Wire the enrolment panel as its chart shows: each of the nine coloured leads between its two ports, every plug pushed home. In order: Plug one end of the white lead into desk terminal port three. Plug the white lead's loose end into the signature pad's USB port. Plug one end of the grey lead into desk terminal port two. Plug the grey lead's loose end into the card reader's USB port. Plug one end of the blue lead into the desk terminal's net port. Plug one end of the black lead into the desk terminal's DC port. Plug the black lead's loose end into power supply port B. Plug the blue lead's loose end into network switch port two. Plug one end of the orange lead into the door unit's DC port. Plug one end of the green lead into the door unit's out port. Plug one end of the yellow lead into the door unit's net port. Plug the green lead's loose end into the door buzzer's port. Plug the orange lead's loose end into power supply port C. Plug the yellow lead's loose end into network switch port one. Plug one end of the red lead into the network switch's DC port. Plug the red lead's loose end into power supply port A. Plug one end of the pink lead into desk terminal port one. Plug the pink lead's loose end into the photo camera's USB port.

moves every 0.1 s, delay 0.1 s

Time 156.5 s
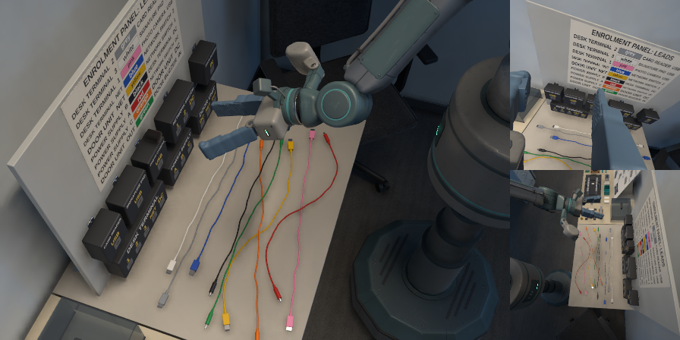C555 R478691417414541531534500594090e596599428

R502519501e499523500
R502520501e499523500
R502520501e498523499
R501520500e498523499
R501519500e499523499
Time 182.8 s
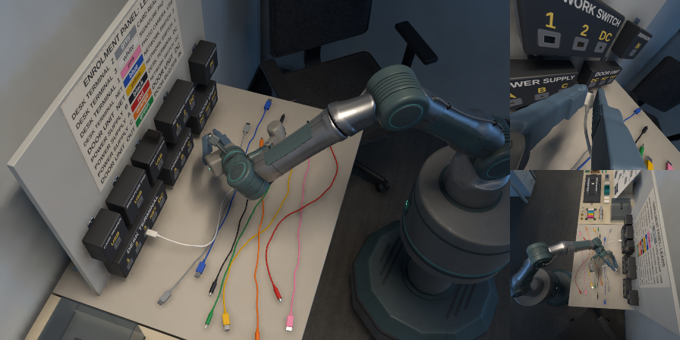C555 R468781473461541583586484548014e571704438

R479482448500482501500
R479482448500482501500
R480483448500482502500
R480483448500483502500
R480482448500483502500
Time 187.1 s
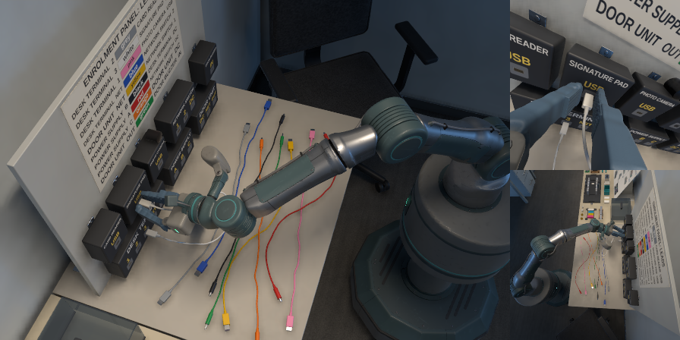C555 R431766417416535541538484591022e569712423

R525471487499493498500
R529476482499488496500
R526488479498484494500
R521500478498482493500
R518509479498481493500
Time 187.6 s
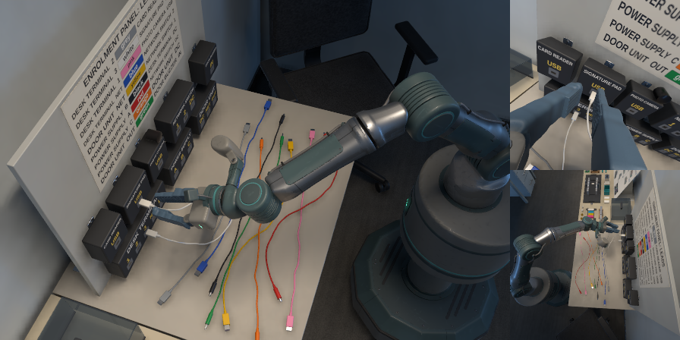C555 R443757409412541524519485597022e581698426

R518511479497481493526
R518511479496481494500
R518510478496481494500
R518511478495480495500
R519510478495480496500
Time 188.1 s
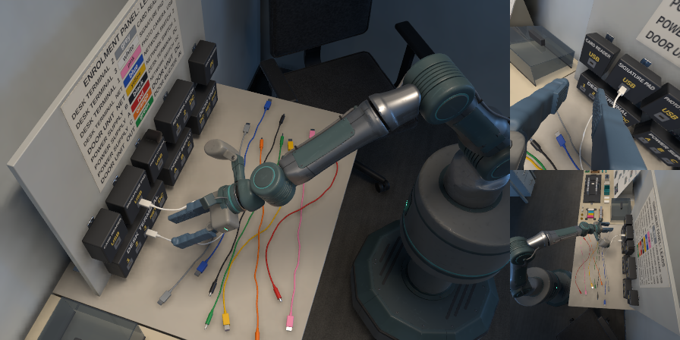C555 R451763397414551492484490598048e587691431

R520512479494481496500
R519512479494482496500
R515520480493482497500
R510530484494483497500
R499541491495488496500
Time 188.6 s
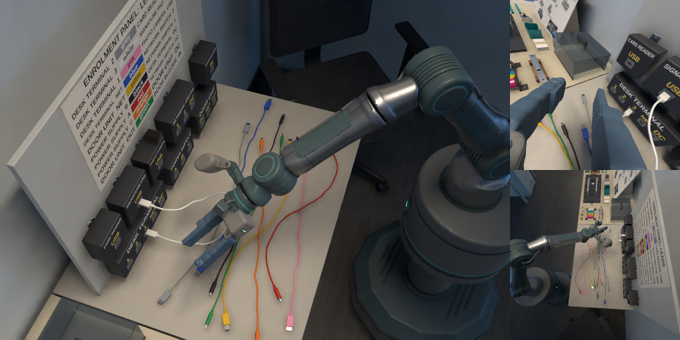C555 R459771386426553460453502588048e587690435

R490548498497493495500
R483551504498497495500
R481548506499499496500
R483542507
R486535506500501499500
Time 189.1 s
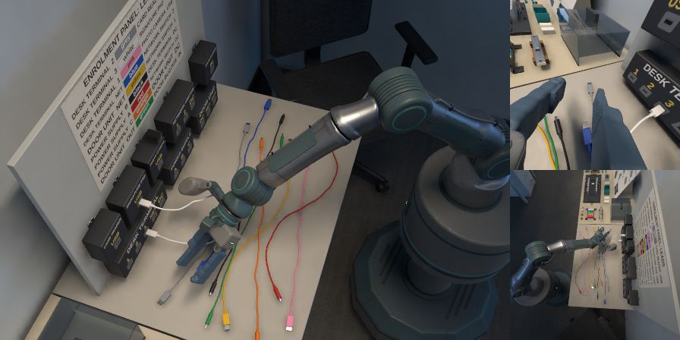C555 R451795386435557451445510583048e572704436

R490525505500501499500
R494516504
R496509503
R498508502
R498507501
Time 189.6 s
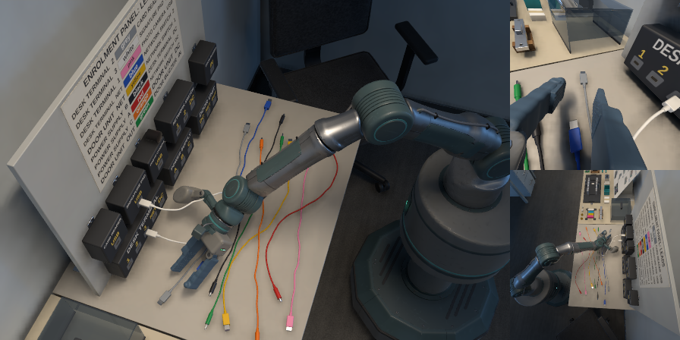C555 R447806388435558451446511584048e565713436

R499506501
R502506499500500499500
R507505496
R515502490
R521500486
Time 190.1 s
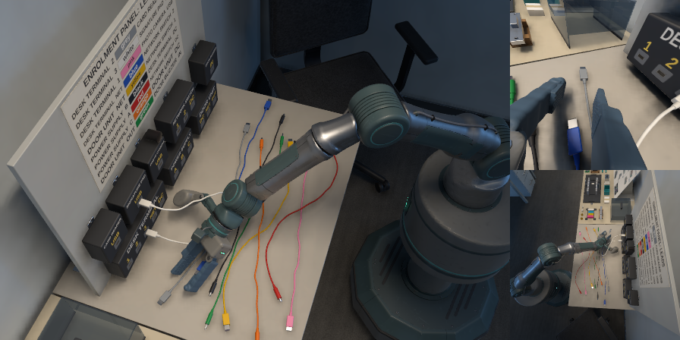C555 R447810387435558451447511584048e564715435

R522500485
R517499487500500501500
R511496492
R506492495500500503500
R498485496500500506500
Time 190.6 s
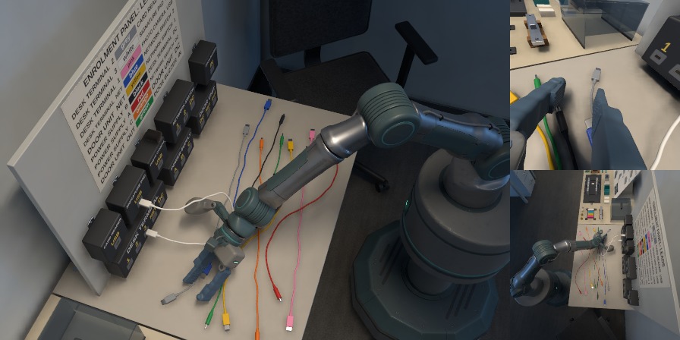C555 R455810381435558451446510584048e567711432

R490480495500499510500
R481483493501499513500
R475489491502499514500
R474494490502500515500
R475495491502501514500
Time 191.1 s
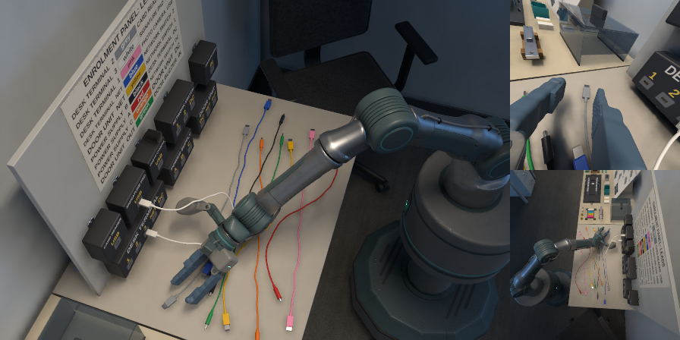C555 R446803377426546451444498583048e566713430

R480496493502502512500
R485495494502502509500
R493497497501501506500
hold
hold
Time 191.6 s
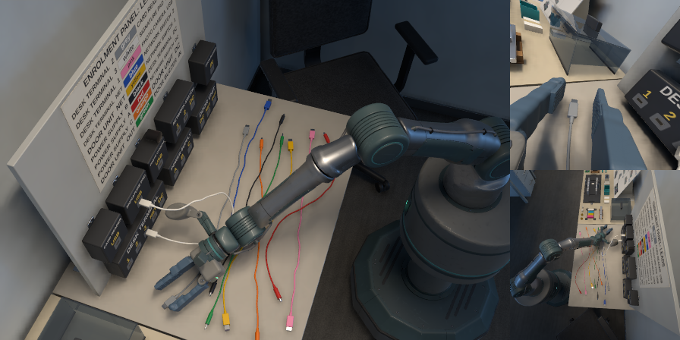C555 R438803374419536454447486583048e562721427

R501498501
R501499500500500500472
R505503497500497500500
R510507493500493500500
R510509493500493500500
R508508495500494500500
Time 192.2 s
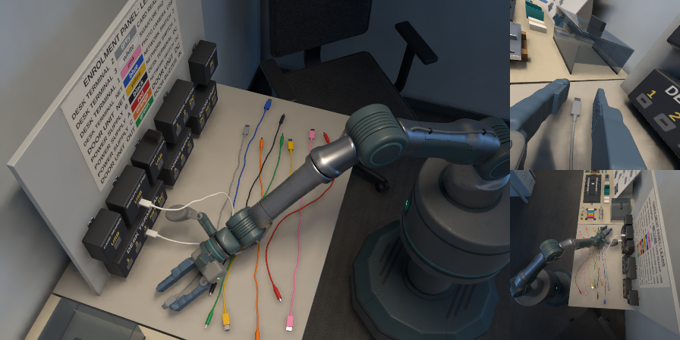C555 R439804373421535451443486581032e562722427

R505508497
R503507499
R502506500
R501504500
hold
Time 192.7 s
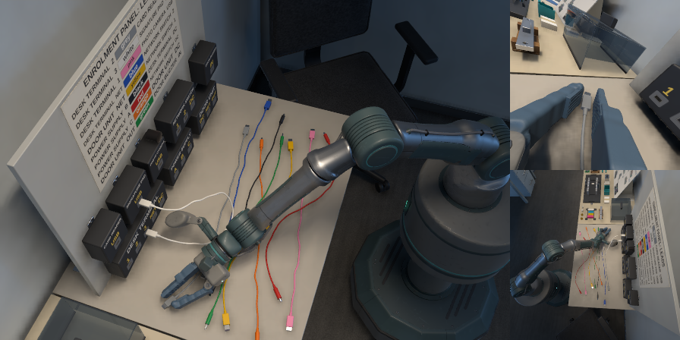C555 R441809372423536446439486578020e560724427

hold
hold
R501502501499500501480
hold
hold
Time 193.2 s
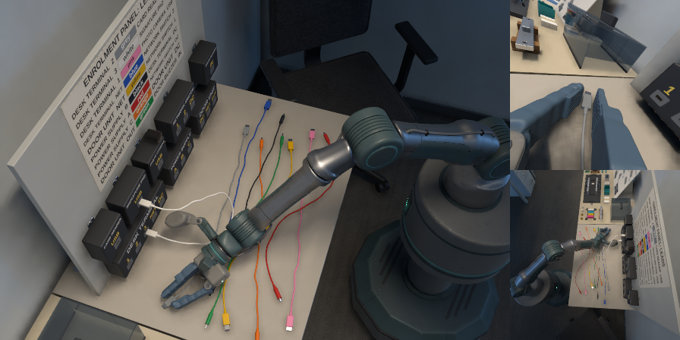C555 R441809372424536447439487578018e560725427

hold
R502499500
R505490499
R510477497500499501500
R516462495500499500500
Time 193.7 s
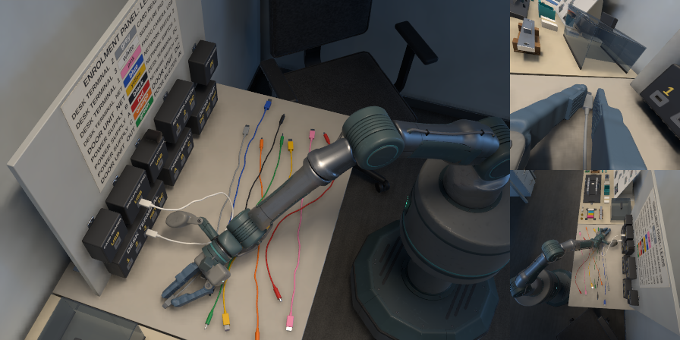C555 R442807371423535446439487578015e561724427

R522455493500499499500
R526453492500499499500
R526453493500499499500
R526454495501500497500
R524456498502503494500
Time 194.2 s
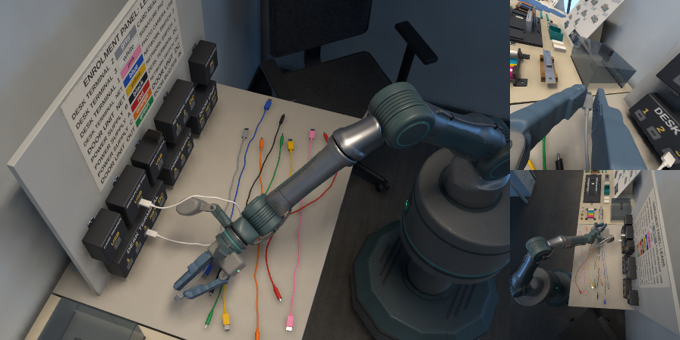C555 R453786368425536445438487577015e572706428

R517467505503507491500
R508481511504511489500
R501493515505513489500
R499496516505515491500
R498496518505517493500
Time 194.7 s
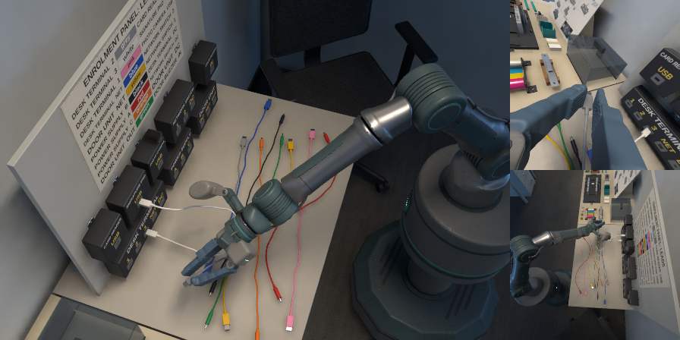C555 R458774372424552460449492586015e584695428

R498495518504518495500
R498494518504519498500
R498493518504519501500
R498491517503519503500
R498490517503519504500
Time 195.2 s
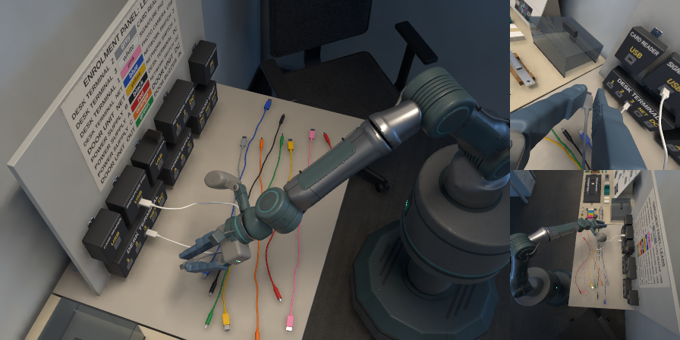C555 R456772381419558489479488597015e586694425

R498489516502519506500
R498490516502518508500
R495495517502517510500
R490504517502517510500
R481520517502515508500
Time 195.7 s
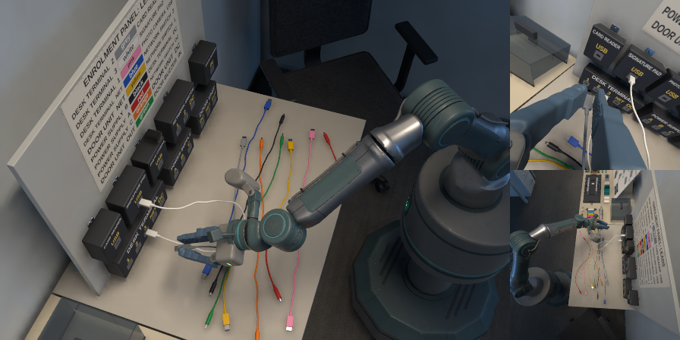C555 R454769390414547518512484598015e586696420

R475534516502512507500
R471542515501509505500
R472543513501507504500
R474540512501505503500
R477536510500504504500
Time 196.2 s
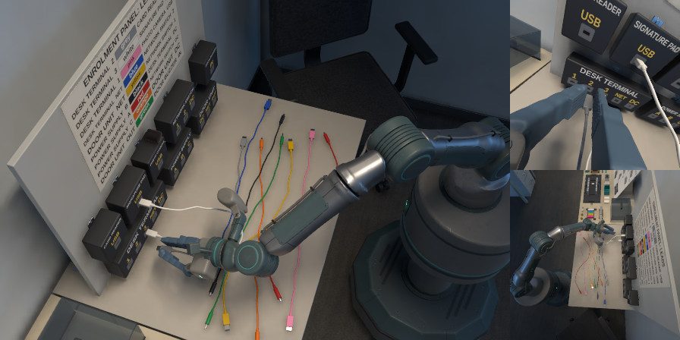C555 R440787397415538536532483593015e571715413

R482527507500503504500
R487519506500503503500
R492509504
R495502503
hold
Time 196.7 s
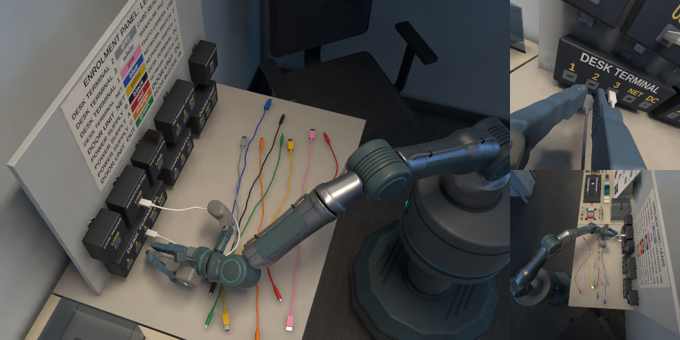C555 R432799400415534540537485591015e563732411

R500498501
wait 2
R501498500
hold
R500498501500500501500
R497497503500503502500
R495497505501507503500
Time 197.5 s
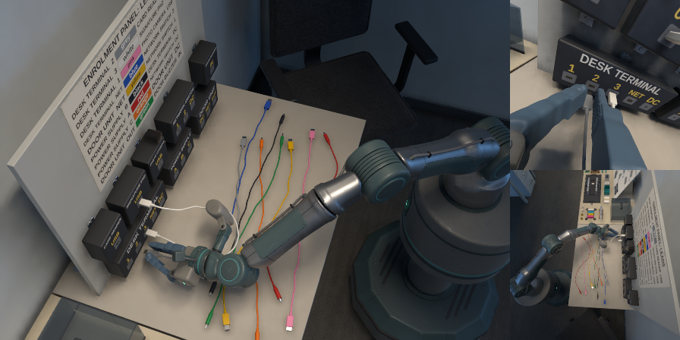C555 R431798401415534540538485591015e562733412

R494497504501507502500
R495498504501505502500
R495497504
R495498504
R496498502
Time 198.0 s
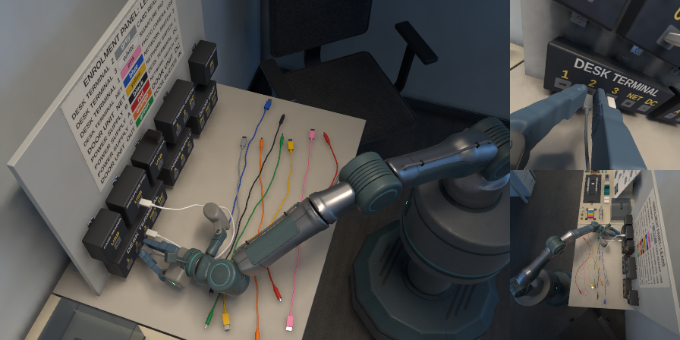C555 R427798403418531548546485588015e560741410

R496498503
R494498503
R493498504
R492498505500501501500
R491498506
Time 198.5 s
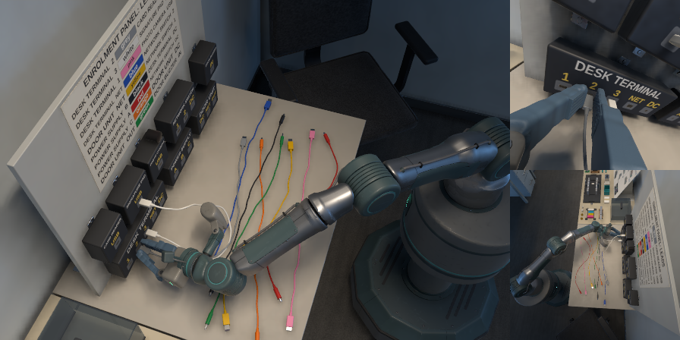C555 R426798403418532548545485588014e559744410

R494499505
hold
hold
R498499504
R500499503501500501510
R501499503500501501508
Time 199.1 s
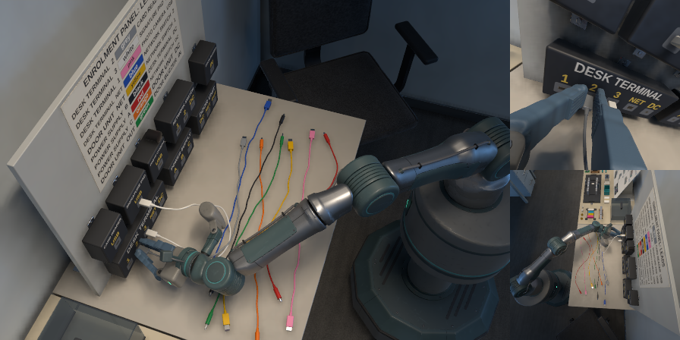C555 R425798403418532548545485588014e559745410

R501499503500501501500
hold
R503496499
R509486496
R517475491500499499500
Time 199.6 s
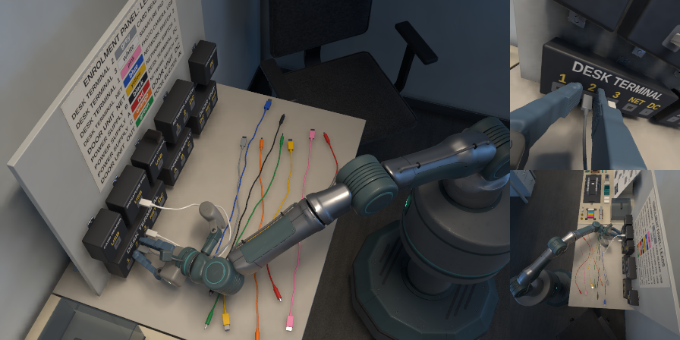C555 R425798404418531549546485587022e559745411

R528467485501498498500
R535464481501498497500
R536460480500498498500
R534455483498499500500
R533453490497501501500
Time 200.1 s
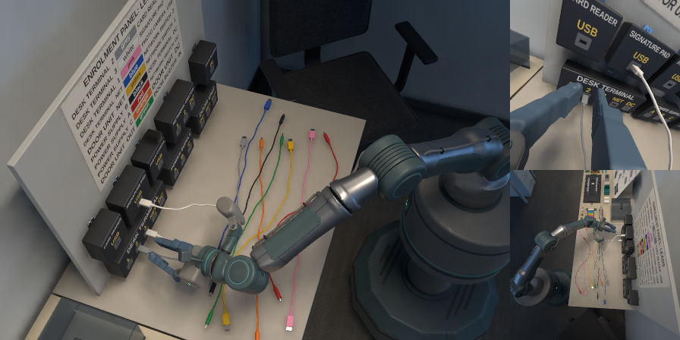C555 R440781395417533546542483589022e568725408

R532455499497503501500
R532465519496508501500
R530477538496513500500
R526490552497516499500
R523499556497517498500
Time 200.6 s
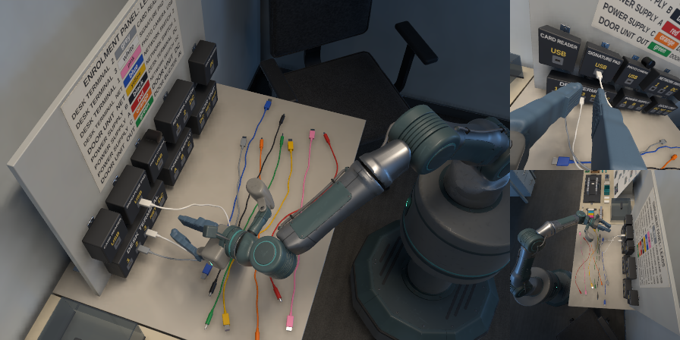C555 R455764402423534553553489584022e580706412

R522504558498518499500
R521504558498518499500
R521507557498518499500
R522509558498519499514
R522512557499520499500
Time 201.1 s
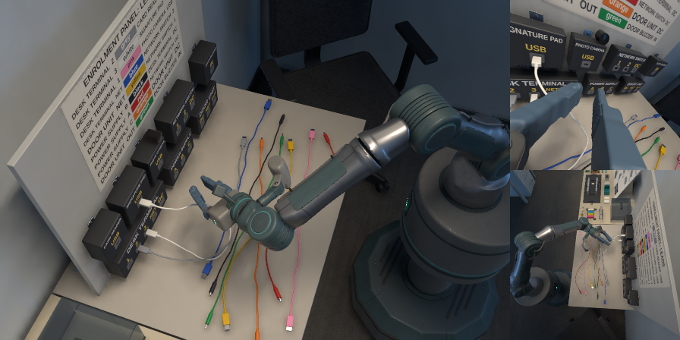C555 R466766430442538572575491565022e581700420

R522514556499520499500
R521517555500520498500
R522518555500520499500
R521520553500520499500
R522522552501520499500
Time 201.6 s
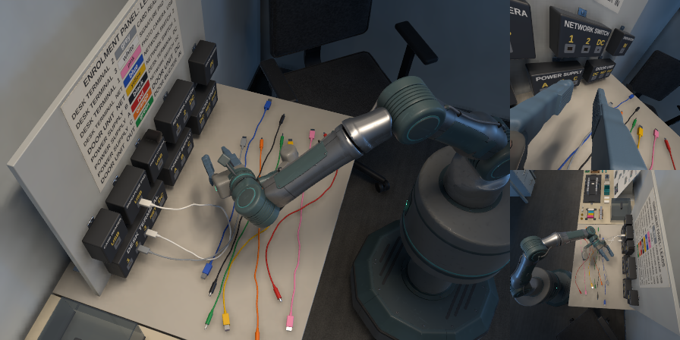C555 R477775458470539587593491537036e576702428

R521523551501520499500
R521524551501520499500
R521525550501520499500
R520526547502520499500
R518529539502517499500
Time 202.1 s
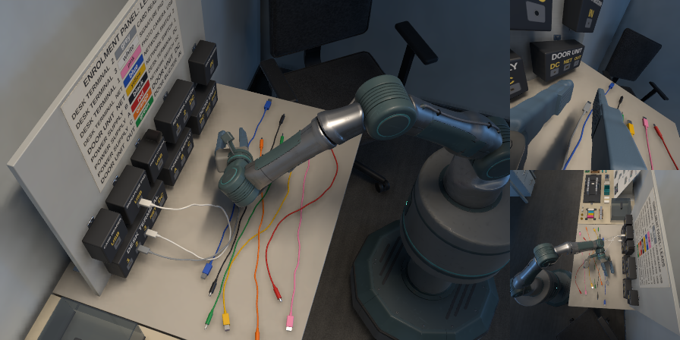C555 R488788484502538593599488502036e566711437

R514531529501514499500
R509528516501509499500
R504522505501505498500
R502512500
hold
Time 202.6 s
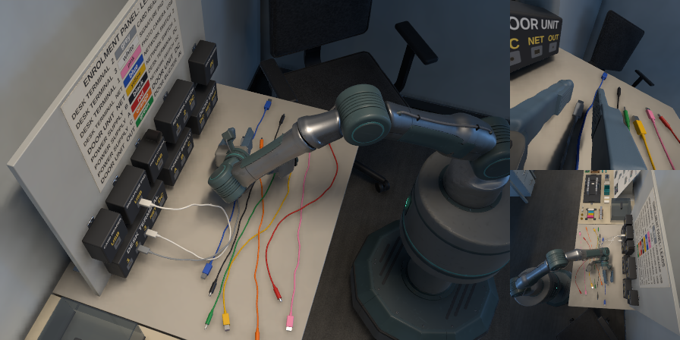C555 R492801494521535591598486483036e557724443

hold
hold
R498505500500499500484
R495512500
R496514500500499500500
